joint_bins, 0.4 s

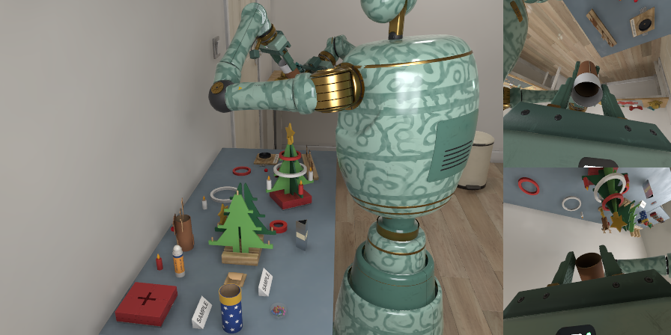R joints 71 31 -52 113 116 -80 4, 438 16 1105, 0 81 -59, -100 0 0, 45. L joints 84 32 -41 107 145 -121 26, 439 82 1194, -1 -60 -80, 100 0 -1, 49. Torso joints 324. Base. Camera -735 1032 1484, 76 -51 -40, -57 -82 -4

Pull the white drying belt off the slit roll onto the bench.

128 128 128 128 128 128 128 101 137 130 128 123 141 118 134 109 128 128 128 128
